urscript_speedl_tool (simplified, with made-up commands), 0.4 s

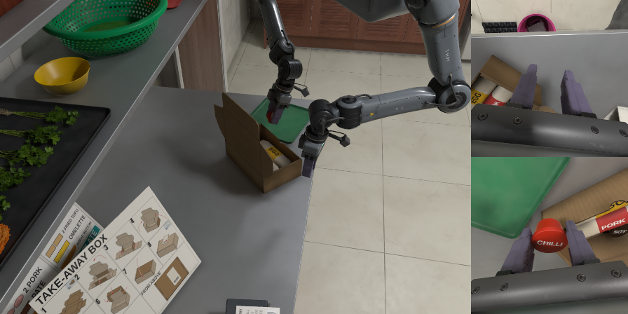R 92 1037 1374, -30 95 -7, 22 0 -97, 46. L 185 992 1031, -12 99 -7, -40 -11 -91, 36. Base. Camera 1155, -3 67 74, 100 5 0

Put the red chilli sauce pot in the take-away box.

right: speedl(in_tool([-0.169, 0.120, 0.060, -0.13, 0.00, -0.43]), a=5)
right: rq_move(134)
left: speedl(in_tool([0.000, 0.000, 0.000, 0.00, 0.00, 0.00]), a=5)
left: rq_move(157)
set_base([0.000, 0.000, 0.000])
